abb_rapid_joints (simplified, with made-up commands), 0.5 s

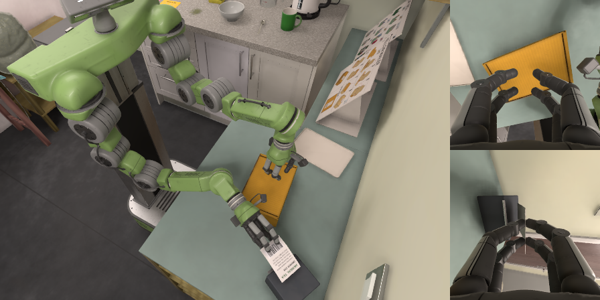R joints -12 -6 36 85 -33 -58 60, 688 -216 132, 90 -39 -20, 18 -8 98, 0, tips 18 -5 147, 18 8 146, -18 7 146, -18 -7 146. L joints -19 39 63 13 62 -150 152, 616 15 175, 4 -1 -100, -32 -95 0, 24, tips 19 20 147, 18 -20 146, -18 -20 147, -18 20 146. Torso joints 579. Base. Camera 715 -492 976, -31 50 -81, 88 48 -4
T_ROB_R: MoveAbsJ [-11.9,-6.4,36.1,84.8,-32.7,-58.4,59.6], v10, fine, tool0;
T_ROB_R: g_MoveTo 0.0;
T_ROB_R: Set_thumb [18.3,-5.3,146.7];
T_ROB_R: Set_index [18.4,7.8,146.1];
T_ROB_R: Set_middle [-18.4,6.8,146.3];
T_ROB_R: Set_ring [-18.4,-7.1,146.1];
T_ROB_L: MoveAbsJ [-18.9,39.5,63.0,13.4,61.9,-150.2,152.1], v10, fine, tool0;
T_ROB_L: g_MoveTo 23.8;
T_ROB_L: Set_thumb [18.7,19.9,146.7];
T_ROB_L: Set_index [18.4,-19.9,146.3];
T_ROB_L: Set_middle [-18.4,-19.8,146.8];
T_ROB_L: Set_ring [-18.4,19.7,146.4];
Set_torso [578.8];
Set_base [0.0,0.0,0.0];

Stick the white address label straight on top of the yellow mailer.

T_ROB_R: MoveAbsJ [-16.0,-26.2,43.0,102.5,-17.3,-56.6,43.6], v300, fine, tool0;
T_ROB_R: Set_thumb [18.3,-2.0,145.2];
T_ROB_R: Set_index [18.4,3.6,144.3];
T_ROB_R: Set_middle [-18.4,2.5,144.5];
T_ROB_R: Set_ring [-18.4,-3.1,144.9];
T_ROB_L: MoveAbsJ [-18.9,39.6,62.7,13.5,61.7,-150.1,152.0], v10, fine, tool0;
T_ROB_L: g_MoveTo 23.6;
T_ROB_L: Set_thumb [18.7,19.5,146.3];
T_ROB_L: Set_index [18.4,-20.3,146.4];
T_ROB_L: Set_middle [-18.4,-20.1,146.1];
T_ROB_L: Set_ring [-18.4,19.7,146.3];
Set_base [-0.1,0.0,0.0];
